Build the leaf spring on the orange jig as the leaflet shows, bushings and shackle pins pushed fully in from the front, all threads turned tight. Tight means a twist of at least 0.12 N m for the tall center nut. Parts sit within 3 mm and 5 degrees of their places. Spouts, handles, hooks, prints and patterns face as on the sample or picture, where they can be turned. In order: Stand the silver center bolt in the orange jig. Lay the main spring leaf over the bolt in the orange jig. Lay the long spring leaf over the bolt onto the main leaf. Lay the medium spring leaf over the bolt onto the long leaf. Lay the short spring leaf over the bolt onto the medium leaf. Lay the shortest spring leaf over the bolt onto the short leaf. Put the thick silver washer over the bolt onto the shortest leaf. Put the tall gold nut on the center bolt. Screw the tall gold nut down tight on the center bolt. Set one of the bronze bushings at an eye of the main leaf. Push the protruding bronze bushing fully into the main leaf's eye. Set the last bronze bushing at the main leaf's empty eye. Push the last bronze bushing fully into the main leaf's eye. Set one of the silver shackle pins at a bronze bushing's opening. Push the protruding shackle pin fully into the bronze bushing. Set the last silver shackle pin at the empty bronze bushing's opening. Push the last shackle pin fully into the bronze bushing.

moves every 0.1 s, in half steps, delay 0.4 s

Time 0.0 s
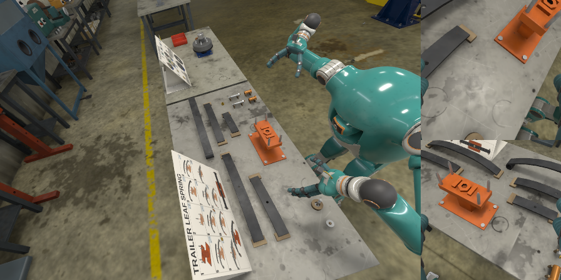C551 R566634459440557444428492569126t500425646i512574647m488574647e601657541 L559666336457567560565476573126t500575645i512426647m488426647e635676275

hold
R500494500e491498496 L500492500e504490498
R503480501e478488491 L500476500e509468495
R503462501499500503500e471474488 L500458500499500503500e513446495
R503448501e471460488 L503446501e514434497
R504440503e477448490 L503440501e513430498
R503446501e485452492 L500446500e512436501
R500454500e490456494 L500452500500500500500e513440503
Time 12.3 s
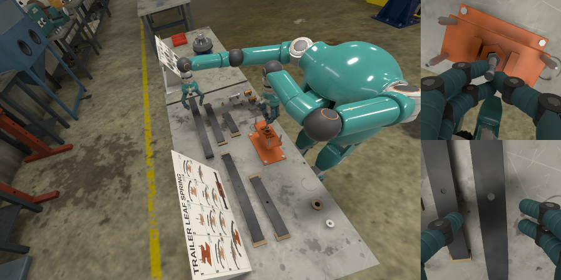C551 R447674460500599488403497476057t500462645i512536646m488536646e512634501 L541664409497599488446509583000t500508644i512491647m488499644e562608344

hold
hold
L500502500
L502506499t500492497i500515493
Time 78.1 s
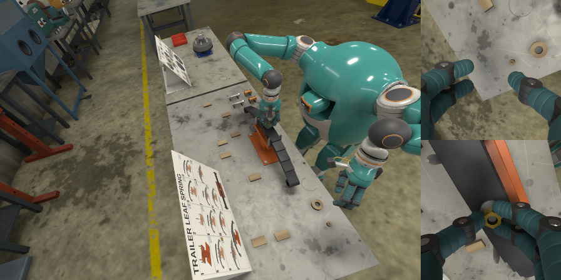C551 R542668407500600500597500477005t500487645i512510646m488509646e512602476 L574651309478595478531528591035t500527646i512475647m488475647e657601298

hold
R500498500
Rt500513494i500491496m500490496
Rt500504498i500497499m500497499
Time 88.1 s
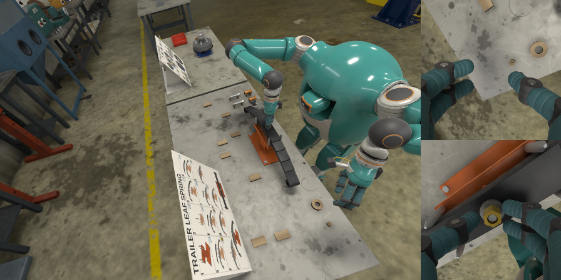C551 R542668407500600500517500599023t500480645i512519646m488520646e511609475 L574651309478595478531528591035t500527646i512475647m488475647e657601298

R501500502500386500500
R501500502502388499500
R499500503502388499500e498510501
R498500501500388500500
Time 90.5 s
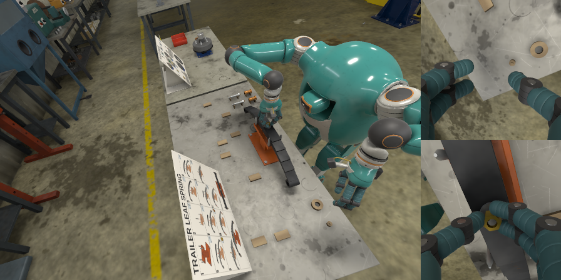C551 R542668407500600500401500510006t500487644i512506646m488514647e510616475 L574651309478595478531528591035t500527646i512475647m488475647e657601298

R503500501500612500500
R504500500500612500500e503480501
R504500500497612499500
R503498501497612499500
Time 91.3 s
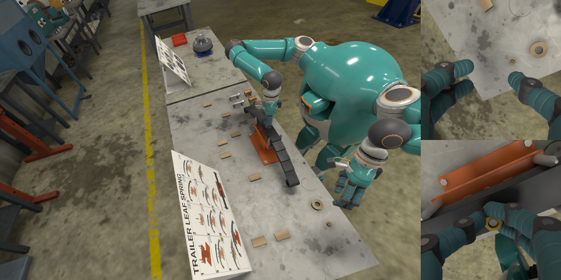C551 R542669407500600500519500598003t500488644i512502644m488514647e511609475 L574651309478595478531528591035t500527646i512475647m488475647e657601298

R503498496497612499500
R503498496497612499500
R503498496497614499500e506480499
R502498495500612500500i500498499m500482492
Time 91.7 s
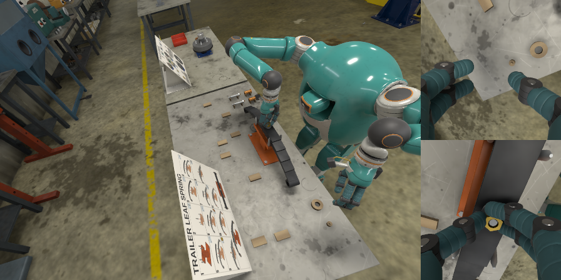C551 R541669408500600500585500552003t500488644i512502644m488514647e511606476 L574651309478595478531528591035t500527646i512475647m488475647e657601298

R500498496499602498500
R500498496497588499500
R498498496498554501500
R497498495498520501500
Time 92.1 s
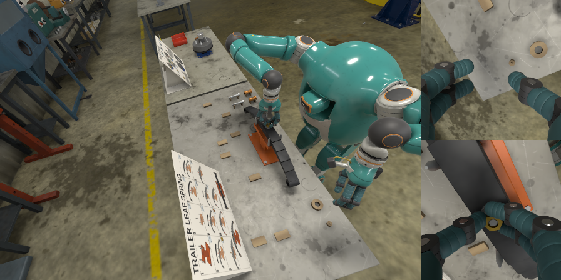C551 R542669408500600500596500472003t500488644i512502644m488514647e512603477 L574651309478595478531528591035t500527646i512475647m488475647e657601298

hold
hold
R499500498500500500500
Ri500499500
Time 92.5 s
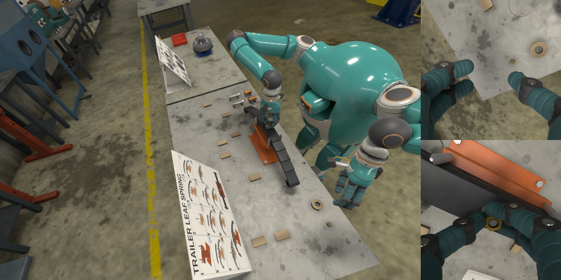C551 R542669408500600500570500428003t500488644i512502644m488514647e513600477 L574651309478595478531528591035t500527646i512475647m488475647e657601298

R499500498
hold
R500500500500500500500
hold
hold
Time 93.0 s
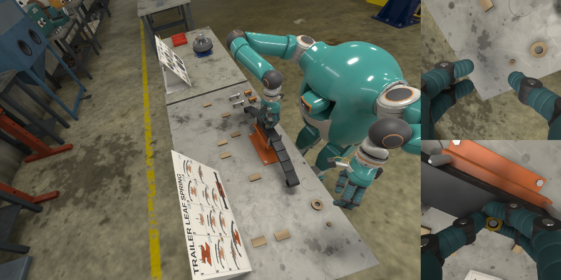C551 R542669408500600500569500428003t500488644i512503645m488514647e513600477 L574651309478595478531528591035t500527646i512475647m488475647e657601298

hold
Rt500513494
Rt500506497i500499500m500491497
Rt500499500i500501500m500500501
Rt500498500i500502500m500502500
Rt500498500i500503500m500503500
Rt500497500i500505500m500504499
Rt500494500i500514501m500505499
Rt500495501i500517502m500503500
Rt500497501i500518502m500501500
Ri500508501
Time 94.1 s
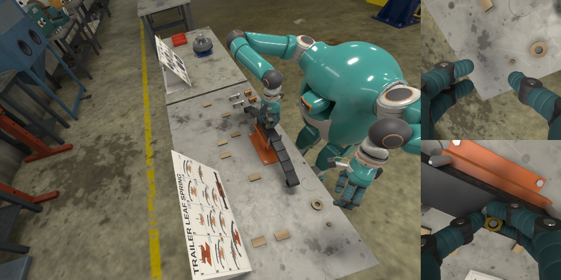C551 R542669408500600500569500428008t500485644i512504644m488517647e513600477 L574651309478595478531528591035t500527646i512475647m488475647e657601298

Ri500501501
R499500498500476500500i500497500
R495498496500440500500
R495498496500412500500
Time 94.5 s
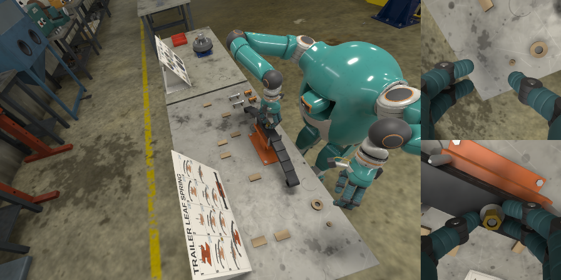C551 R542669408500600500569500428024t500480645i512521646m488520647e513600477 L574651309478595478531528591035t500527646i512475647m488475647e657601298

R498500496501396502500
R502500499501388502500
R502500499500388500500e498512496
R502500499500388500500
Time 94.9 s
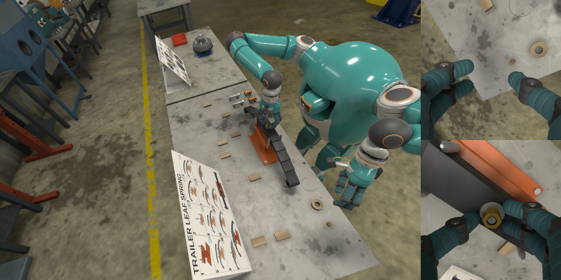C551 R542669408500600500587500450023t500480645i512520647m488520647e513601476 L574651309478595478531528591035t500527646i512475647m488475647e657601298

R501500497501388502500
R502502499501388502500
R500500500500386500500
R500500500500386500500
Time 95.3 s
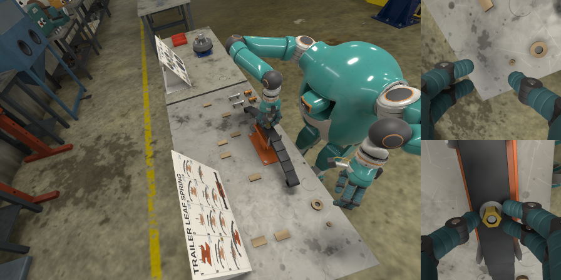C551 R542668407500600500596500528023t500480645i512520646m488520647e512605476 L574651309478595478531528591035t500527646i512475647m488475647e657601298

R502500499501388502500
R503502501501388502500e498508496
R503500501503386501500
R501500502503386501500
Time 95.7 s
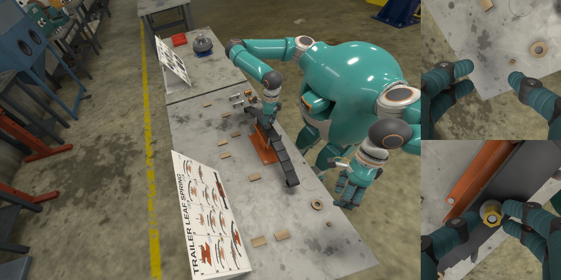C551 R542668407500600499543501590023t500480645i512520646m488520647e511609476 L574651309478595478531528591035t500527646i512475647m488475647e657601298

R503500501500388500500
R501502502500388500500
R501500502500386500500
R500500500502388499500e500508500
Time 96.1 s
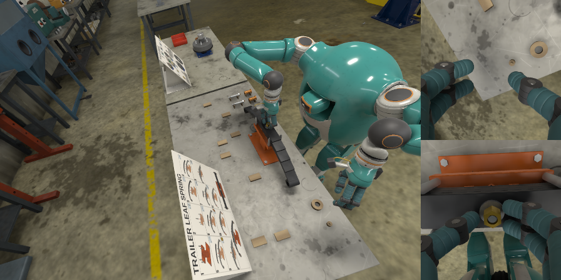C551 R542669407499600500463500593023t500480645i512520646m488520647e510612475 L574651309478595478531528591035t500527646i512475647m488475647e657601298

R500500500501388502500
R499500503501388502500
R499502503502386499500
R498498501502386499500
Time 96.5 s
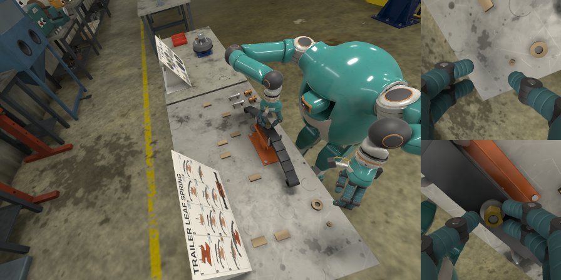C551 R543669407500600500406500535023t500480645i512520646m488520647e510615475 L574651309478595478531528591035t500527646i512475647m488475647e657601298

R498500501500388500500m500499500
R500500500500394500500t500505500i500495500m500495500
R500500500500402500500m500495500
R500500500500430500500t500505500m500495500e500500500
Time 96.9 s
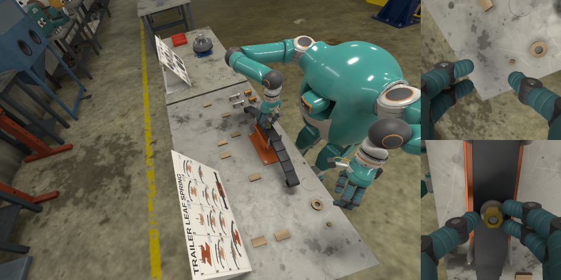C551 R542668408500600500411500454023t500480645i512520646m488520647e510618475 L574651309478595478531528591035t500527646i512475647m488475647e657601298

R498500501500468500500t500505500i500495500m500494500
R500500500501516502500t500499500i500495500m500494500
R500502500500560500500t500499500i500495500m500499499
R502500499500588500500i500495500m500500499
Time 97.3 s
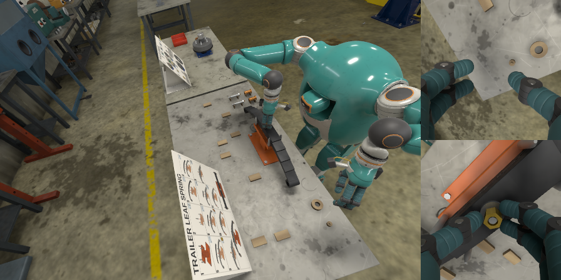C551 R542669408500600500465500406015t500484645i512516646m488516647e509621475 L574651309478595478531528591035t500527646i512475647m488475647e657601298

R500500500500604500500i500495500
R502500499500610500500t500505499i500498499m500495499
R500500500497614499500t500511496i500494497m500489497e502484504
R500500500497614499500t500516493i500490495m500485495
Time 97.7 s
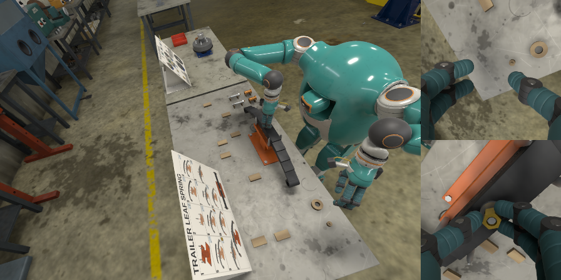C551 R542669408500600500446500416012t500483646i512511647m488514647e509620475 L574651309478595478531528591035t500527646i512475647m488475647e657601298

R500500500500612500500t500516493i500489495m500485494
R502500499500612500500t500516493i500488495m500485494
R502500499500612500500i500489495e501482502
R500498500499612498500
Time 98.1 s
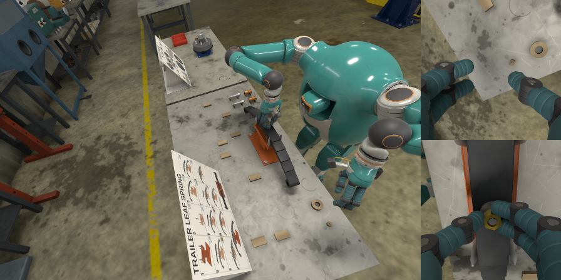C551 R542669407500600499402500481007t500486645i512508646m488513647e510617475 L574651309478595478531528591035t500527646i512475647m488475647e657601298

R500498500499614498500
R500500500498614501500
R500498500498612501500
R500498500499612498500e504482503
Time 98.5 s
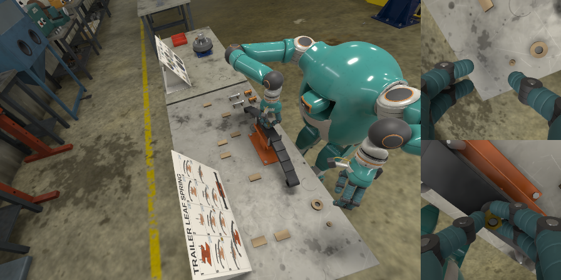C551 R542669407500600500419500559005t500487645i512507646m488512647e510615475 L574651309478595478531528591035t500527646i512475647m488475647e657601298

R502500499499612498500
R502498499500612500500
R500498500498614501500
R500498500497614499500
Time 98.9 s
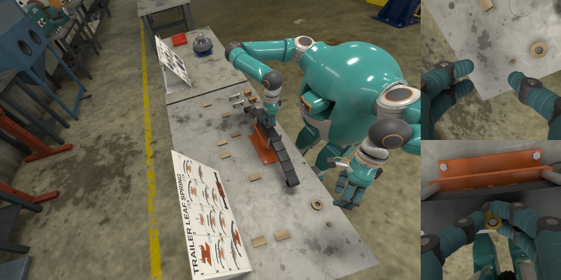C551 R542669407499600500489500599005t500487645i512507646m488512647e510612475 L574651309478595478531528591035t500527646i512475647m488475647e657601298

R500498500497612499500e505480502
R500498500500612500500
R502498499500612500500
R502498499499614498500
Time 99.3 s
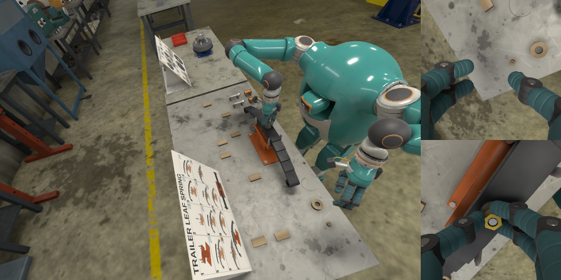C551 R542669407499600500567500575005t500487645i512507646m488512647e511609475 L574651309478595478531528591035t500527646i512475647m488475647e657601298

R500498500497614499500
R500498500498606501500e505480502
R499498498500596500500
R499498498499570498500t500513494i500492496m500487494
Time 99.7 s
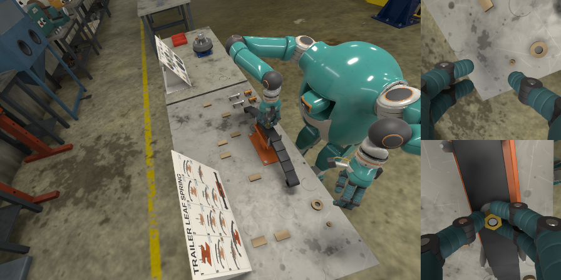C551 R542669408500600500600500501005t500487645i512507646m488512647e512605476 L574651309478595478531528591035t500527646i512475647m488475647e657601298

R499498498500532500500t500515493i500491496m500486494
R499498498500508500500i500490496m500485494
hold
Rm500486494
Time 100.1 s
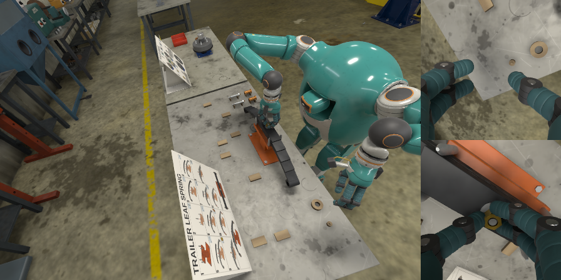C551 R542669408500600500575500434005t500487645i512507646m488512647e513602476 L574651309478595478531528591035t500527646i512475647m488475647e657601298

Rt500507497i500495498m500493497
Rt500499500i500501500m500501500
Rt500498500i500502500m500502500
Rt500498500i500503500m500503500
Rt500497500i500504500m500503500
Rt500494500i500510500m500506500
Rt500496500i500512500
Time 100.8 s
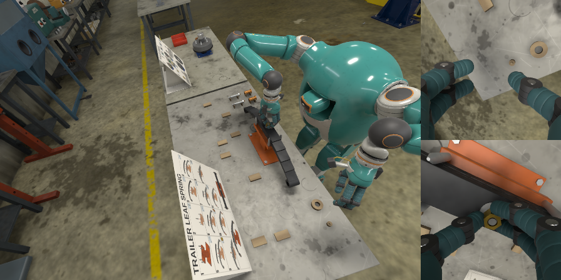C551 R542669408500600500569500428008t500485645i512508646m488513647e513601476 L574651309478595478531528591035t500527646i512475647m488475647e657601298

Ri500511500
Ri500505500
Ri500500501
R500500500500476500500
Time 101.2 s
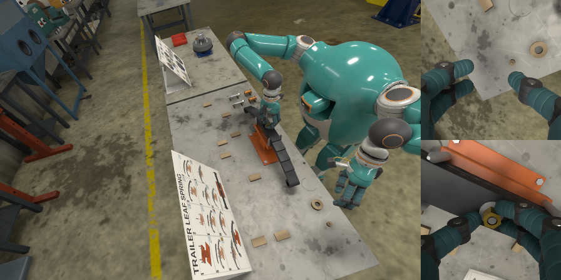C551 R542669408500600500569500428018t500480645i512514646m488517647e513601476 L574651309478595478531528591035t500527646i512475647m488475647e657601298

R500500500500440500500i500498500
R500500500500412500500e497510499
R500502500501398502500
R499500498501390502500
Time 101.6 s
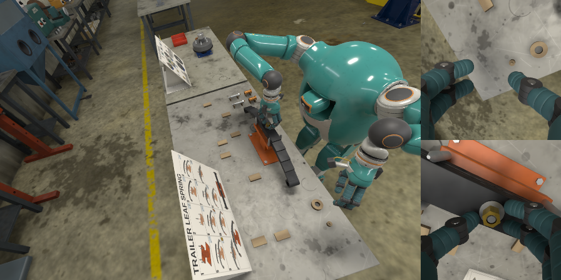C551 R542669408500600500571500429024t500480645i512521647m488520647e513601476 L574651309478595478531528591035t500527646i512475647m488475647e657601298

R501500497501388502500
R502500499501386502500
R502500499502386499500e497512499
R500500500502388499500
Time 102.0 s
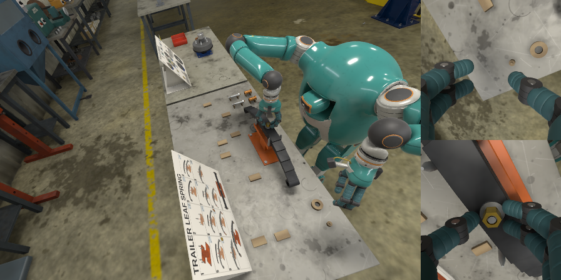C551 R542669407500600500599500487023t500480645i512519646m488520647e512604476 L574651309478595478531528591035t500527646i512475647m488475647e657601298

R502500499500388500500
R502502499501388502500
R500500500501388502500
R502500499500388500500
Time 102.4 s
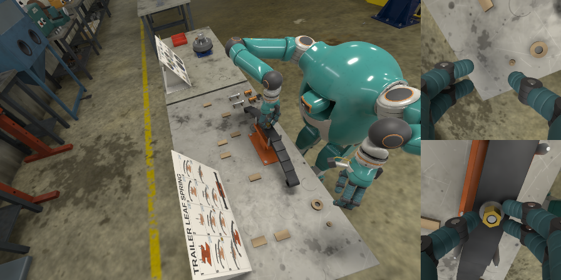C551 R542669407500600500576500565023t500480645i512519646m488520647e511607476 L574651309478595478531528591035t500527646i512475647m488475647e657601298

R503500501500388500500e499508498
R501502502501386502500
R501500502501386502500
R503500501502388499500
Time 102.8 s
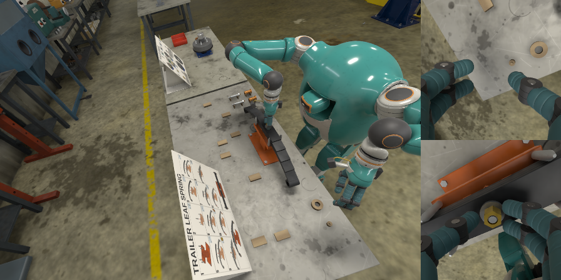C551 R542669407500600500504500600023t500480645i512519646m488520647e510611475 L574651309478595478531528591035t500527646i512475647m488475647e657601298

R501500502502388499500
R499500503500386500500
R501500502500386500500
R501500502501388502500e499508498
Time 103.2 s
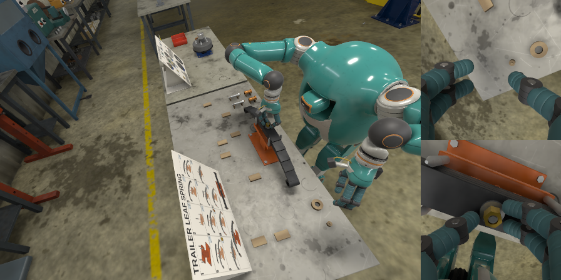C551 R543669407499600500429500570023t500480645i512519646m488520647e510613475 L574651309478595478531528591035t500527646i512475647m488475647e657601298

R500500500500388500500
R498500501500386500500
R498502501502388499500t500501500m500498499
R498500501501394502500t500505500i500495500m500494499
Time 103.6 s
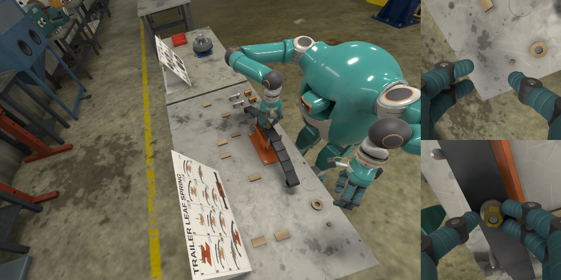C551 R543669408500600500400500494023t500480645i512519646m488520647e510617475 L574651309478595478531528591035t500527646i512475647m488475647e657601298

R498500501501402502500m500494500e500504500
R498500501500430500500t500505500
R500500500500468500500t500505500i500495500m500495500
Rt500505500i500495500m500495500
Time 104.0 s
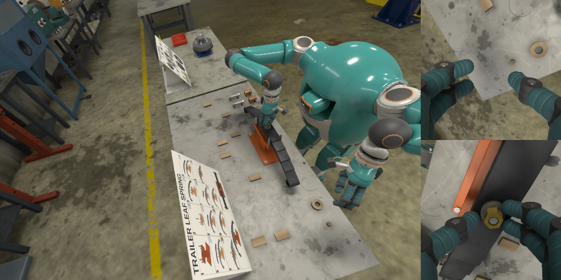C551 R542669408500600500436500423022t500480645i512519646m488519647e509620475 L574651309478595478531528591035t500527646i512475647m488475647e657601298

Rt500499500i500495500m500497500
Rt500505498i500497499m500496498
R500500500500524500500t500514493i500491496m500489495
R500500500500560500500t500523488i500486493m500484492
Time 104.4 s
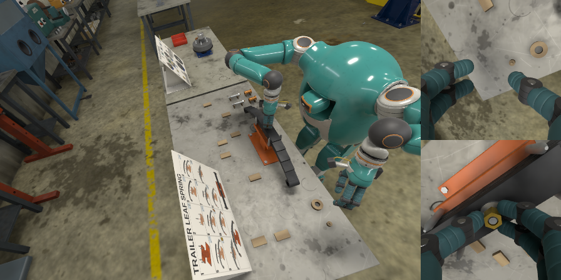C551 R542669408500600499473499404011t500486646i512514647m488513647e509621475 L574651309478595478531528591035t500527646i512475647m488475647e657601298

R502500499499588498500t500523488i500485493m500483492
R502500499499604498500i500485493
R501498497500610500500e500482500
R499498498500612500500m500483492
